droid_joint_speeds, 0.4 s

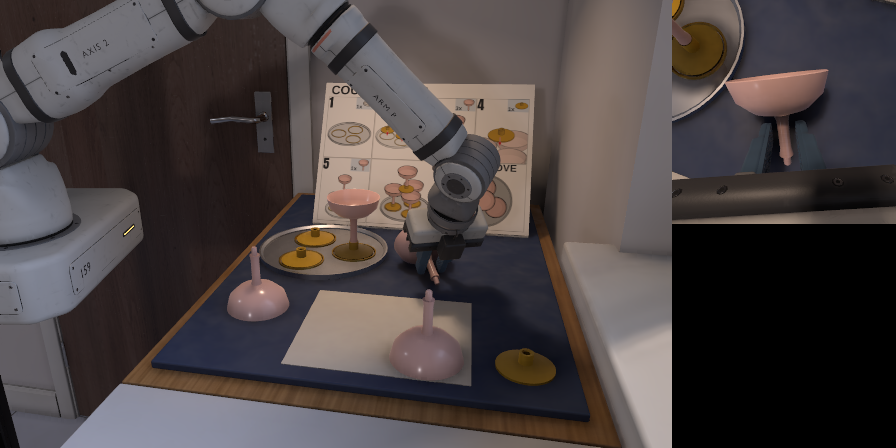R joints 3 58 77 36 60 51, 679 78 36, -12 51 -85, 97 23 0, 24. Torso joints 553. Camera 582 -761 422, -6 93 -35, 100 6 -2

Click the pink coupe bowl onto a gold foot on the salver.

[-0.30, -0.18, 0.19, -0.98, -0.51, 0.89, 0.78, 0.000]
